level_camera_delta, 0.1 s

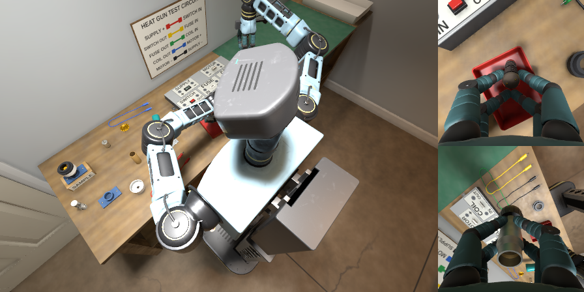R 115 585 851, 0 100 0, 23 0 -97, 7, tips 19 -12 129, 19 11 129, -19 11 129, -19 -12 130. L -35 832 636, -5 92 40, 99 0 14, 18, tips 18 17 131, 19 -17 131, -19 -6 127, -19 6 128. Base. Camera 887, -1 87 49, 100 1 0

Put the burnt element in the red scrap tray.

R500500500500500500493t498509496i502483491m502484492r502518491 L502506487492500499485t500490497i499514494m500504498r500496498 B500500500
